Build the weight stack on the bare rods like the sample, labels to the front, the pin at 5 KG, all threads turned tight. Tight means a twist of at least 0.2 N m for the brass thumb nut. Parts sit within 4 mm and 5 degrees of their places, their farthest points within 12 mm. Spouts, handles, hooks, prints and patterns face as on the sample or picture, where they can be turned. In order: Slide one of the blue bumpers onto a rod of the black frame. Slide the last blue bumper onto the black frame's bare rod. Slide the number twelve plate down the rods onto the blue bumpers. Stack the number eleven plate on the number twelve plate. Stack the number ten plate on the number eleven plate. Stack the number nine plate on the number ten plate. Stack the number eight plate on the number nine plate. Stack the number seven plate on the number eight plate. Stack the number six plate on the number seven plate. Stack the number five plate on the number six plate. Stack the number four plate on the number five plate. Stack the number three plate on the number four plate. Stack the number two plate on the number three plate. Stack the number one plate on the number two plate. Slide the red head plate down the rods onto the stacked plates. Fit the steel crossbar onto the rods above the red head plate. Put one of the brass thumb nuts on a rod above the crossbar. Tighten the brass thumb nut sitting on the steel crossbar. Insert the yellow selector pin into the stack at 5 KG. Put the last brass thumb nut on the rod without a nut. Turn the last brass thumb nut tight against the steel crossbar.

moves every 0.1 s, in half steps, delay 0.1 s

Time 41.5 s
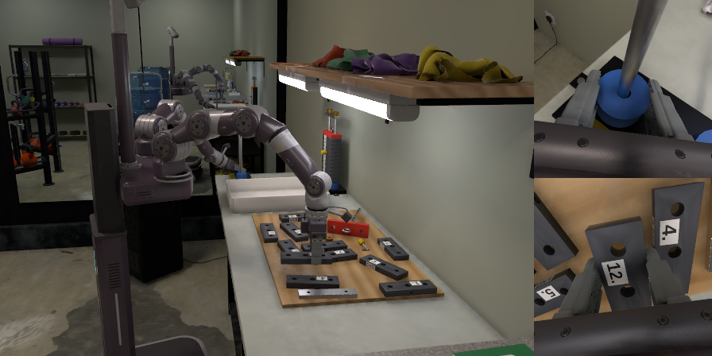C515 R534647572500600500498500400050e485548598 L469654867569549554561501421050e409583786

R506490517500496500500 L498500499
R516488536498494499500 L499500497498502499500
R526484558499490497500
R532482575500486496500 L494498500
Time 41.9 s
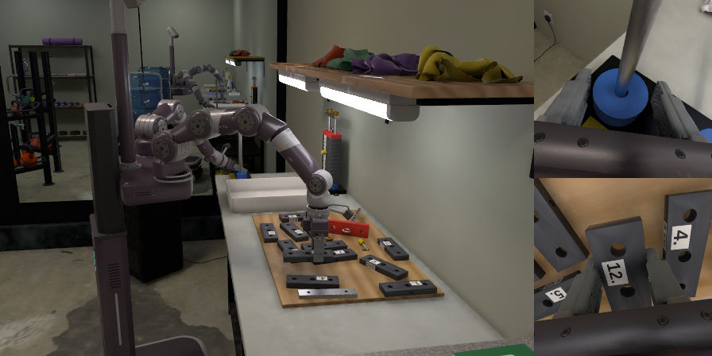C515 R538647579502600500502500400050e487547602 L470654867569549553560500420069e409583786

R537482586500484494500 L478490489
R538482595502484494500 L461482474
R535482600502482494500 L438474450
R532482603500482494500 L426470427499500502515
